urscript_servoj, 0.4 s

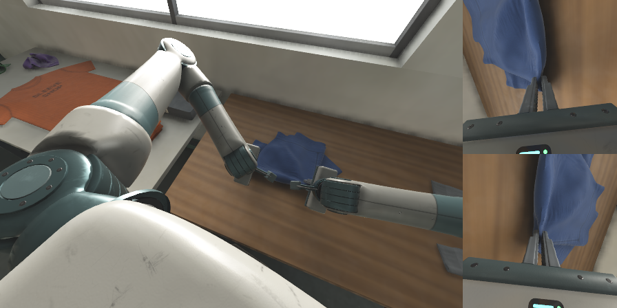R joints 73 28 -105 131 -149 84 9, 513 -50 838, 51 15 -85, 83 15 53, 8. L joints 86 31 -125 141 -149 89 41, 474 161 839, 52 5 -85, -84 -15 -53, 10. Torso joints 718. Base. Head 32 54. Camera 118 39 1433, 50 31 -81, 53 -85 0
servoj([1.2822, 0.4968, -1.8354, 2.2937, -2.6003, 1.4703, 0.1583]) # right
rq_move(240) # right
servoj([1.5061, 0.5479, -2.1853, 2.4598, -2.6037, 1.5462, 0.7107]) # left
rq_move(235) # left
set_torso([0.718])
set_base([0.000, 0.000, 0.0000])
set_head([0.5584, 0.9411])

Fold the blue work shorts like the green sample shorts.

servoj([1.2817, 0.4971, -1.8354, 2.2963, -2.5995, 1.4725, 0.1591]) # right
rq_move(184) # right
servoj([1.5037, 0.5551, -2.1871, 2.4642, -2.6158, 1.5436, 0.7126]) # left
rq_move(183) # left
set_base([0.000, 0.000, 0.0002])
